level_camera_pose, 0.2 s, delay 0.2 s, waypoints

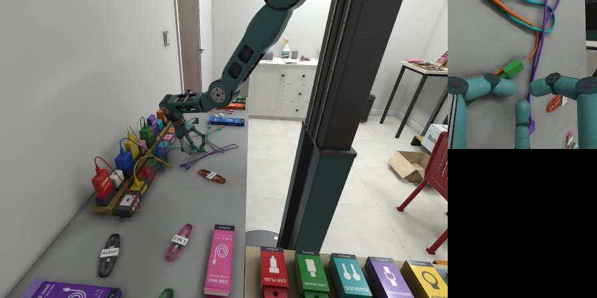R -104 561 884, 56 76 -33, 23 -52 -82, 19, tips 0 -18 136, 15 9 136, -16 9 136. Base. Camera 580, 1 53 85, 100 -1 0
R474640471556576467523448418019t500500500i500500500m500500500 B500500500

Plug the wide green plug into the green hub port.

R475641478556576468523448418020t500499500i500501500m499500500
